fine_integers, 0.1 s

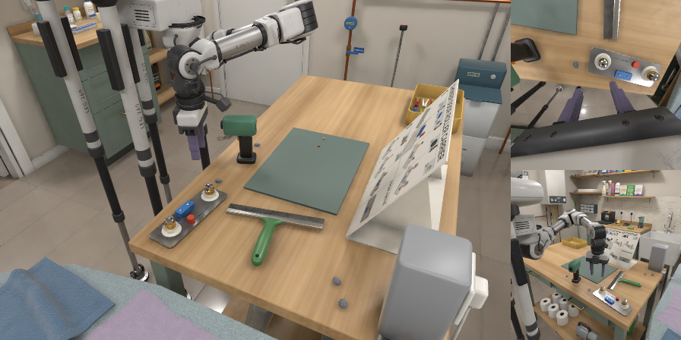R 452 -264 149, 1 -1 -100, 40 -92 1, 50. Base. Camera 965 -861 628, -41 70 -58, 88 48 -3
45225,-26439,14929,30680,6410,90,4956,0,0,0

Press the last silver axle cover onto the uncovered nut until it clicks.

43970,-25783,16536,30715,6427,50,4956,9,-8,-1
